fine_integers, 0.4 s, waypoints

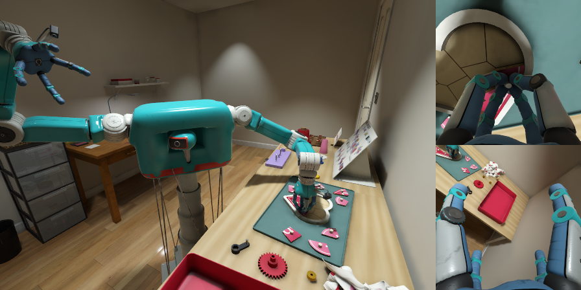R 299 -334 580, 58 63 -53, 68 -72 -12, 126, tips 0 -73 123, 72 0 123, 0 72 123, -72 0 123. L 364 415 35, -1 0 -100, 88 -47 0, 8, tips 0 12 123, 11 0 123, 0 -9 123, -10 0 123. Base. Camera 926 -108 570, -90 27 -33, 30 95 -4
29893,-33416,57951,-22662,-8148,-11903,12610,0,-7256,12321,7237,0,12328,0,7237,12328,-7239,0,12327,36424,41461,3518,-26911,-16153,70,763,0,1167,12336,1083,0,12305,0,-936,12312,-1002,0,12311,0,0,0

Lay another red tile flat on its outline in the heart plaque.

29875,-33414,57954,-22659,-8149,-11909,12610,0,-7253,12323,7235,0,12329,0,7235,12329,-7235,0,12329,36317,41420,3243,-26910,-16158,63,941,0,1320,12319,1247,0,12298,0,-1112,12324,-1176,0,12319,2,1,0
